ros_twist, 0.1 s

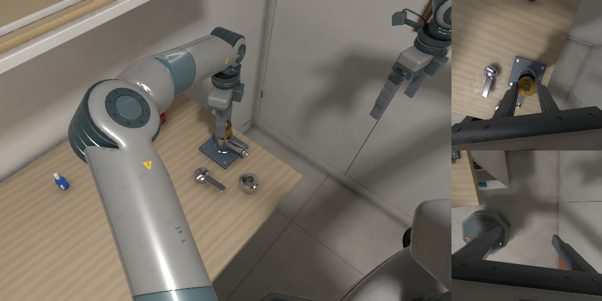R 376 -471 204, 0 0 -100, 0 -100 0, 128. L 620 -111 103, 0 0 -100, 63 -78 0, 41. Base. Camera 155 218 771, 48 -35 -81, -57 -82 2

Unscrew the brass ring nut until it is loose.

right_twist: {linear: {x: 0.000, y: 0.000, z: 0.000}, angular: {x: 0.00, y: 0.00, z: 0.00}}
right_gripper: {position: 0.128}
left_twist: {linear: {x: 0.000, y: 0.001, z: 0.005}, angular: {x: 0.00, y: 0.00, z: 2.05}}
left_gripper: {position: 0.031}
cmd_vel: {linear: {x: 0.000, y: 0.000}, angular: {z: 0.00}}
